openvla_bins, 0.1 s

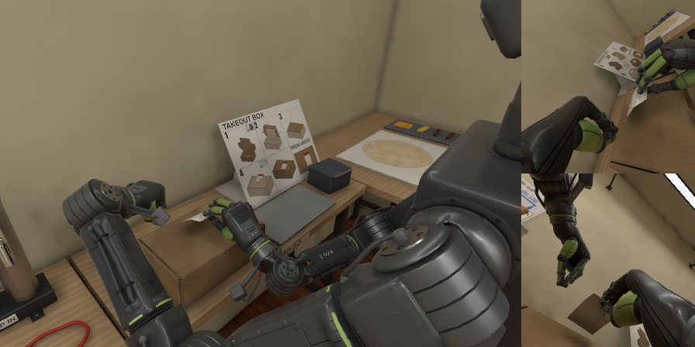R -117 98 733, -71 -11 70, -16 -94 -31, 0, tips 14 42 123, 23 53 125, 5 52 125, -10 43 56, -22 42 51. L -231 101 708, -1 65 76, -22 74 -63, 0, tips 14 -41 124, 24 -48 125, 6 -51 125, -10 -41 61, -21 -40 56. Base. Camera 1412, 2 -87 -49

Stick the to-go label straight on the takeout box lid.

128 128 128 128 128 128 0 128 128 128 128 128 128 128 128 128 128 128 128 128 128 128 128 128 128 128 128 128 0 128 128 128 128 128 128 128 128 128 128 128 127 128 128 128 128 128 128
